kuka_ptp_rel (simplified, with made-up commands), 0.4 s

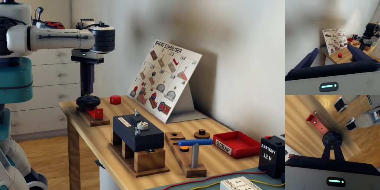R joints 88 7 -89 101 -91 91 -131, 355 42 101, 0 0 -100, -71 70 0, 15. L joints -40 34 71 122 -54 71 -39, 335 410 270, 80 -57 -17, -53 -81 24, 128. Torso joints 319. Base. Camera 122 -1586 560, 26 92 -28, 96 -27 2

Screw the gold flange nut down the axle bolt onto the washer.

R: PTP_REL {A1 -0.29, A2 0.04, A3 0.00, A4 -0.01, A5 -0.23, A6 -0.08, A7 16.91}
R: GRIP(12.0)
